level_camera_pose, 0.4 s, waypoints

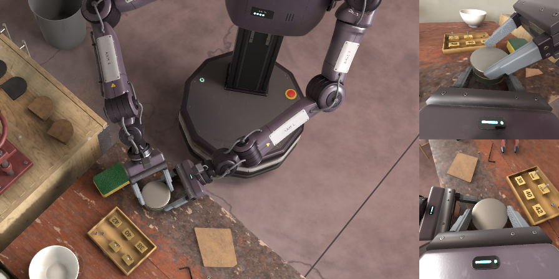R -30 1741 580, 33 71 -62, -88 -1 -48, 82. L -11 1779 588, -85 37 -38, -41 0 91, 74. Camera 2556, 7 92 40, 100 -7 0
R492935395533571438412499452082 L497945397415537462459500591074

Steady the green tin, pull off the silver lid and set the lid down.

R493931395533571438412500452072 L497947397416538462459500591064
